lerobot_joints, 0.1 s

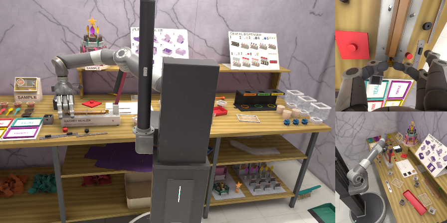R joints -39 72 50 47 -71 97 -155, 432 614 90, -13 -4 -99, -94 -30 14, 10, tips 0 -18 158, 30 95 177, 0 14 161, -30 94 177. Torso joints 734. Base. Camera -1008 149 739, 91 -8 -40, -6 -100 7
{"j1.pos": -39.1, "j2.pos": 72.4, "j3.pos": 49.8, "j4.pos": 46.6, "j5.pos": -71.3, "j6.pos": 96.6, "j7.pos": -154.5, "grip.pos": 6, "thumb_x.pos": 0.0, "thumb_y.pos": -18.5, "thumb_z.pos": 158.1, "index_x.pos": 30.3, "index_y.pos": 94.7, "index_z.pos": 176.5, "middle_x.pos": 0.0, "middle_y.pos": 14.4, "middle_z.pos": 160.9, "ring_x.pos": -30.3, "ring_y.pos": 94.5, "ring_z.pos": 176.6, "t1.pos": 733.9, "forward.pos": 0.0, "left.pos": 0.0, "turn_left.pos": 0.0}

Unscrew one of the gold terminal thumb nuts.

{"j1.pos": -39.2, "j2.pos": 72.5, "j3.pos": 49.8, "j4.pos": 46.5, "j5.pos": -71.2, "j6.pos": 96.5, "j7.pos": -153.6, "grip.pos": 0, "thumb_x.pos": 0.0, "thumb_y.pos": -14.0, "thumb_z.pos": 156.0, "index_x.pos": 30.3, "index_y.pos": 95.1, "index_z.pos": 176.0, "middle_x.pos": 0.0, "middle_y.pos": 6.4, "middle_z.pos": 156.4, "ring_x.pos": -30.3, "ring_y.pos": 94.9, "ring_z.pos": 176.3, "t1.pos": 733.8, "forward.pos": 0.0, "left.pos": 0.0, "turn_left.pos": 0.0}
